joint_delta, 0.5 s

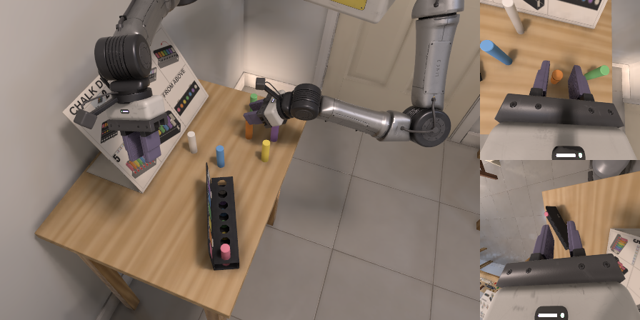R joints 90 7 -81 37 92 -65 -164, 778 -51 331, 38 37 -85, 27 -92 -28, 26. L joints 27 26 -57 115 -127 51 -18, 396 -46 110, 16 -81 -56, -98 -19 0, 35. Torso joints 350. Base. Camera 1025 329 867, -50 -33 -80, -55 83 0

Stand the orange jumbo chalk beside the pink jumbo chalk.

R500502500504499500502500 L490488488456502469468481 B500500500
